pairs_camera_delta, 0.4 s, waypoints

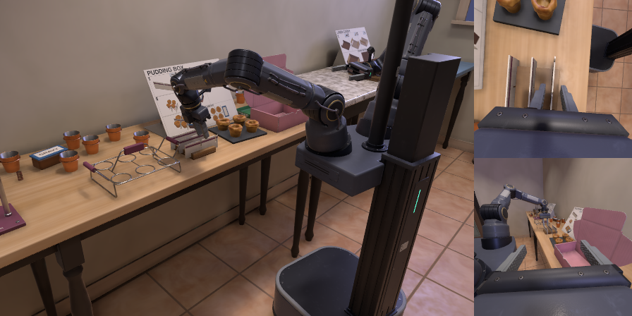R 471 -376 1610, -91 22 -35, -41 -50 76, 110. L -129 -92 1357, 23 74 63, 70 33 -64, 30. Base. Camera 598, 3 -90 -44

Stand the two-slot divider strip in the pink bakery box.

R: position x=+0 y=+0 z=+0 | L: position x=+10 y=+31 z=+27 rotation rx=+0.0 ry=+0.0 rz=+0.1 | base forward=+0 left=+0 turn_left=+0.0
